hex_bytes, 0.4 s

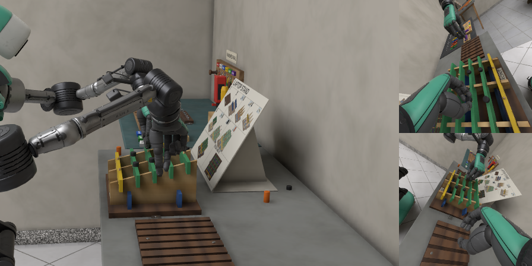R -74 372 1228, 0 100 0, 8 0 100, 22, tips 15 28 124, 24 65 126, 6 65 125, -10 40 66, -21 39 60. L -129 399 1553, -1 100 -1, -50 1 87, 6, tips 15 -35 124, 24 -58 126, 6 -55 125, -10 -43 56, -22 -42 51. Base. Camera 531, 1 23 97, 100 -3 0

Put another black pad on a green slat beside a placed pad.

800800800800800800C4E8008008008008008008008008008008008008008008007EE7EF846800800800FFF800800800800800800800800800800800800800800800800800800
